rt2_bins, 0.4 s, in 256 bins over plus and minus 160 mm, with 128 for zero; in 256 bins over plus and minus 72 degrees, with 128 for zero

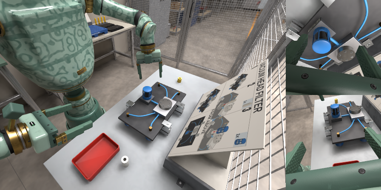R 398 -254 247, 25 91 -32, 97 -23 8, 110. L 488 119 193, 20 -12 -97, 91 39 14, 90. Camera 686 -395 568, -31 66 -68, 90 43 1

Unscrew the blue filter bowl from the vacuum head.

0 128 128 128 128 128 128 0 133 96 119 139 145 117 46
